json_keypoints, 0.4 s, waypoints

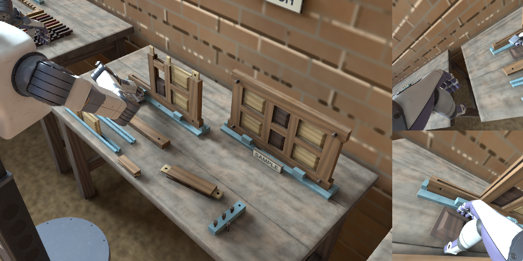R 597 30 15, 8 11 -99, 88 -47 2, 87, tips 15 -4 125, 21 98 126, 4 97 125, -12 98 122, -27 95 107. L 459 371 253, 0 0 -100, -100 0 0, 40, tips 15 -19 124, 21 -74 125, 4 -74 126, -13 -75 122, -27 -77 109. Base. Camera -447 -1008 1098, 63 40 -66, 55 -84 1
{"right": {"points": [587.3, 16.3, 134.2, 550.4, 55.0, 14.3, 644.3, 4.5, 16.6], "thumb": [15.0, -4.2, 124.7], "index": [20.7, 97.7, 125.9], "middle": [4.0, 97.3, 125.4], "ring": [-12.5, 97.7, 122.0], "little": [-27.0, 95.5, 106.7]}, "left": {"points": [459.5, 371.1, 372.8, 429.2, 371.0, 252.8, 489.3, 371.2, 252.7], "thumb": [14.6, -19.1, 124.2], "index": [21.3, -74.4, 125.2], "middle": [4.2, -74.0, 125.7], "ring": [-12.6, -74.7, 121.7], "little": [-27.3, -76.9, 109.1]}, "base": [0.0, 0.0, 0.000]}

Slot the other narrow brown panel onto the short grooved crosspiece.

{"right": {"points": [587.6, 15.8, 132.0, 553.6, 52.7, 12.3, 640.5, 6.0, 13.9], "thumb": [15.0, -1.8, 124.2], "index": [20.7, 93.3, 125.4], "middle": [4.1, 91.4, 125.2], "ring": [-12.5, 93.7, 122.0], "little": [-27.3, 87.0, 109.1]}, "left": {"points": [460.2, 371.0, 372.4, 430.0, 370.9, 252.5, 489.7, 371.1, 252.3], "thumb": [14.7, -19.2, 124.2], "index": [21.2, -74.4, 125.2], "middle": [4.3, -74.0, 125.6], "ring": [-12.6, -74.8, 121.7], "little": [-27.2, -76.9, 108.8]}, "base": [0.0, -0.1, 0.000]}
